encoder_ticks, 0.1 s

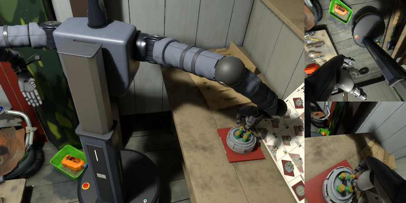R joints 66 128 -119 84 -22 63 51, 62 -620 897, 0 -1 -100, 70 71 -1, 6, tips 15 32 124, 16 61 126, 7 45 63, -10 43 56, -22 42 51. L joints 75 122 -126 118 105 -81 37, 11 376 912, -63 -77 -9, -1 -11 99, 96, tips 15 12 123, 21 -106 124, 4 -106 125, -13 -107 122, -28 -104 102. Torso joints 732. Base. Camera -802 -437 1798, 70 19 -69, 25 -97 -1
2794,3501,699,3004,1793,2764,2633,6,15,32,124,16,61,126,7,45,63,-10,43,56,-22,42,51,2906,3440,612,3393,3248,1122,2469,96,15,12,123,21,-106,124,4,-106,125,-13,-107,122,-28,-104,102,732,0,0,2048

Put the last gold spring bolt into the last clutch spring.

2773,3436,734,2960,1698,2883,2485,9,15,30,124,16,62,126,7,46,63,-10,44,55,-21,41,51,2906,3440,612,3392,3248,1122,2468,96,15,12,123,21,-106,124,4,-106,125,-13,-107,122,-28,-104,102,732,0,0,2048
